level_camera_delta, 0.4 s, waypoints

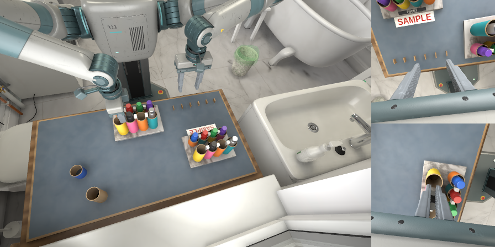R -183 638 357, 0 100 0, -28 0 96, 11. L 77 593 499, 0 100 0, -96 0 -27, 64. Base. Camera 778, 10 88 47, 99 -11 0

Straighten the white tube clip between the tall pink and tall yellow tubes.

R501494500500500500489 L500500500500499500500 B500500500
